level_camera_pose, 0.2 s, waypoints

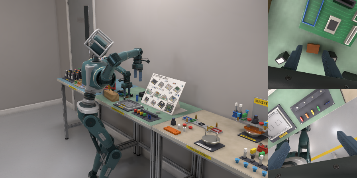R 30 550 2190, 0 100 0, 32 0 -95, 110. L -71 847 2697, 0 100 0, 72 0 69, 46. Base. Camera 880, 0 28 96, 100 0 0
R507638797500600500532500405110 L482712924500600500572500569046 B500500500

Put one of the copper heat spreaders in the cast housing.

L483715924500600500567500574046
